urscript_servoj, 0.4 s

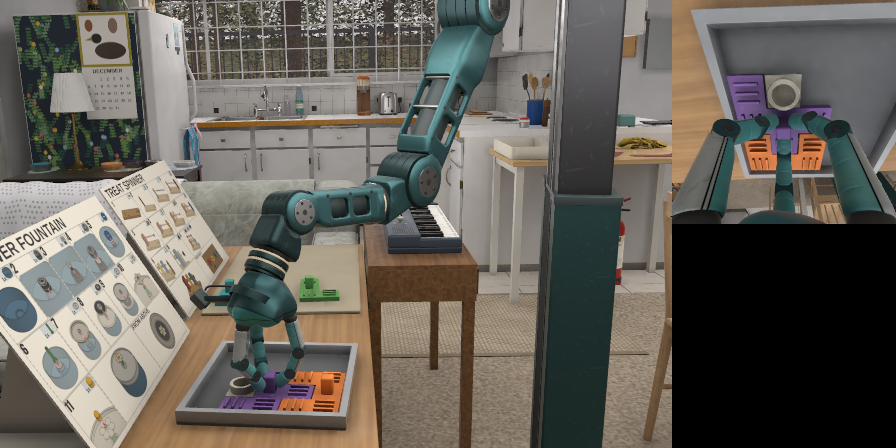R joints -56 25 69 9 -56 168, 353 429 838, -2 0 -100, -41 -91 1, 17, tips 0 -17 151, 14 8 152, -15 9 152. Torso joints 743. Base. Camera 57 1227 1264, 22 -95 -23, -97 -22 -2
servoj([-0.9711, 0.4397, 1.2071, 0.1546, -0.9694, 2.9348])
rq_move(226)
set_thumb([0.000, -0.017, 0.151])
set_index([0.014, 0.008, 0.152])
set_middle([-0.015, 0.009, 0.152])
set_torso([0.743])
set_base([0.000, 0.000, 0.0000])

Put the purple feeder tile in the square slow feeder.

servoj([-0.9706, 0.4386, 1.2149, 0.1545, -0.9757, 2.9356])
rq_move(203)
set_thumb([0.000, -0.025, 0.152])
set_index([0.021, 0.013, 0.152])
set_middle([-0.022, 0.013, 0.152])
set_base([0.000, 0.000, 0.0002])
